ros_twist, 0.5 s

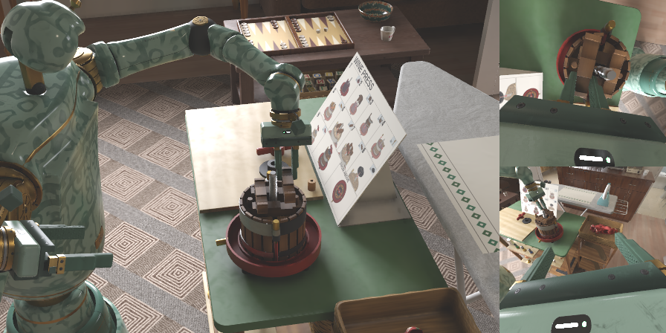R 299 -379 451, 77 50 -38, 61 -75 26, 110. L 574 137 211, 5 -30 -95, -99 -16 0, 23. Base. Camera 635 -1129 1172, -9 80 -60, 100 10 -3

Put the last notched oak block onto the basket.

right_twist: {linear: {x: 0.000, y: 0.000, z: 0.000}, angular: {x: 0.00, y: 0.00, z: 0.00}}
right_gripper: {position: 0.110}
left_twist: {linear: {x: -0.008, y: -0.002, z: -0.014}, angular: {x: 0.00, y: 0.00, z: 0.00}}
left_gripper: {position: 0.000}
cmd_vel: {linear: {x: 0.000, y: 0.000}, angular: {z: 0.000}}
